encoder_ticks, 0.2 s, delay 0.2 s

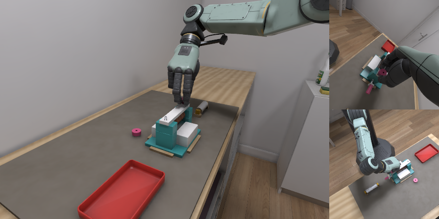R joints 20 57 33 35 -103 -109, 715 -116 126, 1 0 -100, -6 100 0, 21, tips 20 36 149, 31 76 150, 8 76 149, -13 52 68. Torso joints 691. Camera 522 415 334, 41 -82 -41, -89 -46 2
2275,2694,2421,2446,875,806,21,20,36,149,31,76,150,8,76,149,-13,52,68,691

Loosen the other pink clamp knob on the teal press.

2268,2744,2317,2430,895,745,6,20,51,145,30,70,148,8,72,147,-13,52,68,691
